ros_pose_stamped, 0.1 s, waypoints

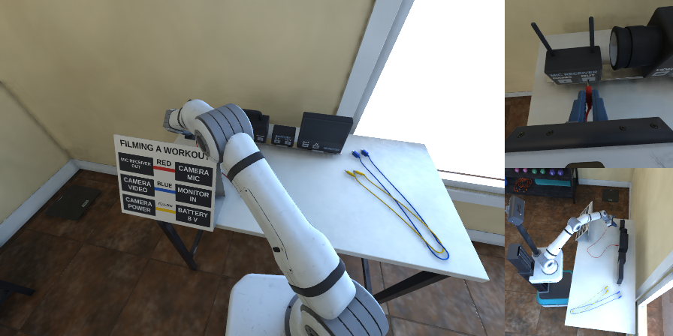R 727 431 921, 66 -10 -74, -14 -99 0, 10. Base. Camera 3 155 1520, 66 4 -75, 6 -100 0
pose: {position: {x: 0.7273, y: 0.4306, z: 0.9209}, orientation: {x: 0.931, y: -0.068, z: 0.358, w: 0.026}}
gripper: {position: 0.0095}
base: {forward: 0.0000, left: 0.0000, turn_left: 0.000}

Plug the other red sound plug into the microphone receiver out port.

pose: {position: {x: 0.7323, y: 0.4288, z: 0.9026}, orientation: {x: 0.929, y: -0.067, z: 0.362, w: 0.027}}
gripper: {position: 0.0000}
base: {forward: -0.0007, left: 0.0000, turn_left: 0.000}
